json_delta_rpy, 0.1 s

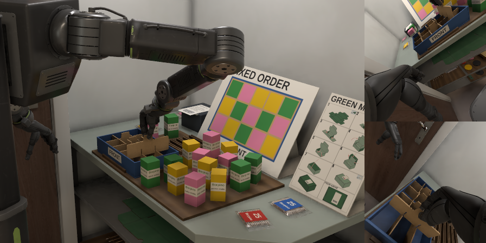R 412 -125 115, 3 8 -100, 39 91 9, 0, tips 13 33 104, 19 44 105, 5 44 105, -9 36 47, -19 35 43. L 240 156 53, -8 0 -100, -98 21 8, 81, tips 13 10 103, 18 -89 104, 3 -90 105, -11 -90 102, -24 -88 86. Base. Camera -823 -977 678, 81 48 -33, 51 -86 0

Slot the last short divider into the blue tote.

{"right": {"position": {"x": 0.0, "y": -0.2, "z": -1.0}}}
